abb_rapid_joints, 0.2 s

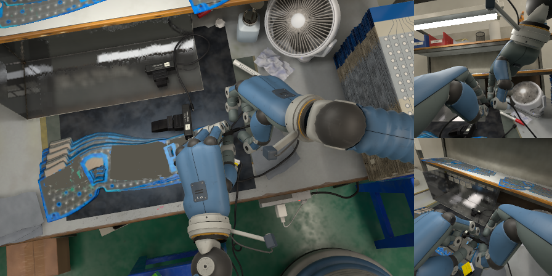R joints 106 -16 84 53 88 61 -110, 710 378 194, -16 31 -94, 98 18 -11, 12, tips 29 48 176, 31 103 178, 10 70 119, -18 65 106. L joints 30 86 147 128 -164 -35 103, 698 414 201, 63 -38 -68, -78 -30 -55, 0, tips 26 -58 197, 33 -89 200, 11 -72 101, -18 -68 90. Torso joints 98. Camera 495 495 1066, 23 -4 -97, -18 -98 0
T_ROB_R: MoveAbsJ [105.5,-15.8,84.3,52.9,87.9,60.9,-109.8], vmax, fine, tool0;
T_ROB_R: g_MoveTo 12.4;
T_ROB_R: Set_thumb [29.3,48.0,175.8];
T_ROB_R: Set_index [31.4,102.7,178.3];
T_ROB_R: Set_middle [10.4,69.9,119.1];
T_ROB_R: Set_ring [-18.3,64.7,106.4];
T_ROB_L: MoveAbsJ [29.6,86.3,146.9,128.3,-164.5,-34.5,102.8], vmax, fine, tool0;
T_ROB_L: g_MoveTo 0.0;
T_ROB_L: Set_thumb [25.7,-58.2,196.5];
T_ROB_L: Set_index [32.7,-88.6,199.5];
T_ROB_L: Set_middle [11.2,-71.6,101.4];
T_ROB_L: Set_ring [-18.4,-68.5,90.2];
Set_torso [97.5];

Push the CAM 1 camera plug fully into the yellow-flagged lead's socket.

T_ROB_R: MoveAbsJ [107.0,-14.1,85.4,54.0,88.9,62.2,-110.6], vmax, fine, tool0;
T_ROB_R: g_MoveTo 12.3;
T_ROB_R: Set_thumb [29.1,48.2,175.8];
T_ROB_R: Set_index [31.3,102.8,178.1];
T_ROB_R: Set_middle [10.2,70.0,119.0];
T_ROB_R: Set_ring [-18.3,64.9,105.8];
T_ROB_L: MoveAbsJ [29.7,86.3,146.9,128.3,-164.4,-34.6,102.8], vmax, fine, tool0;
T_ROB_L: g_MoveTo 0.6;
T_ROB_L: Set_thumb [35.7,-87.2,186.5];
T_ROB_L: Set_index [35.9,-59.1,186.7];
T_ROB_L: Set_middle [11.2,-71.6,101.3];
T_ROB_L: Set_ring [-18.4,-67.6,90.5];
